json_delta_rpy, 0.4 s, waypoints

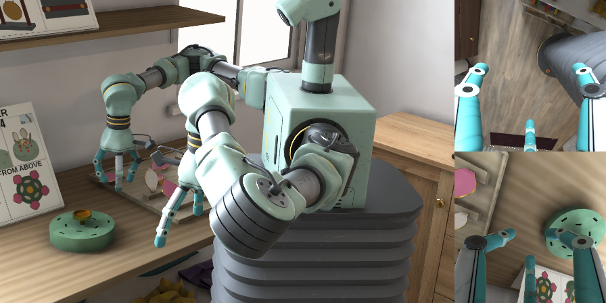R 439 -345 117, 1 0 -100, 81 59 1, 57, tips 0 -37 147, 32 19 146, -31 18 146. L 270 266 289, 0 0 -100, 0 -100 0, 142, tips 0 82 147, 71 -41 147, -71 -41 147. Base. Camera 371 1390 862, -11 -93 -35, -99 10 6

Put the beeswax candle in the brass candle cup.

{"right": {"position": {"x": -97.6, "y": -115.6, "z": -0.5}, "rotation": {"roll": 0.0, "pitch": 0.3, "yaw": 0.0}, "thumb": {"thumb_x": 0.0, "thumb_y": 0.3, "thumb_z": -0.5}, "index": {"index_x": -0.5, "index_y": -0.5, "index_z": 0.1}, "middle": {"middle_x": 0.5, "middle_y": -0.2, "middle_z": 0.2}}, "left": {"position": {"x": 0.1, "y": 0.1, "z": -0.1}}, "base": {"forward": 0.1, "left": 0.1, "turn_left": 0.0}}
